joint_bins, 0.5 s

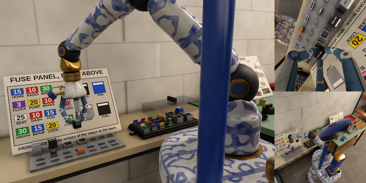R joints -58 38 -11 87 7 56 35, 389 406 106, 1 0 -100, 98 20 1, 25, tips 0 -18 146, 20 10 147, -19 10 147. Torso joints 524. Base. Camera -384 394 376, 94 -27 -22, -29 -96 -3

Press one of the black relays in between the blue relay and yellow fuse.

167 95 125 183 127 107 81 18 128 131 127 124 126 126 132 127 125 128 128 128 128
